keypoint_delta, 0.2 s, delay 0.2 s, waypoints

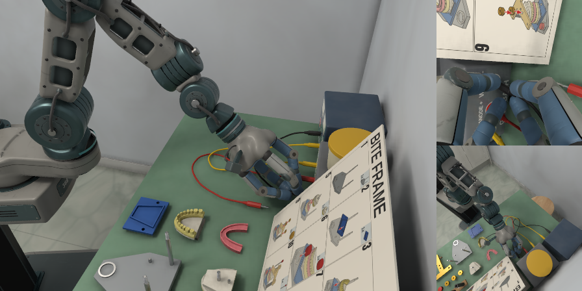R 135 556 559, 69 67 -29, -28 62 73, 23, tips 0 -29 158, 15 0 160, 0 14 159, -18 0 157. Base. Camera 607, -1 62 78, 100 2 0

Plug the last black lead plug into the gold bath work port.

R505498496495509510503492489i490500495m500490495r500500500 B500500500
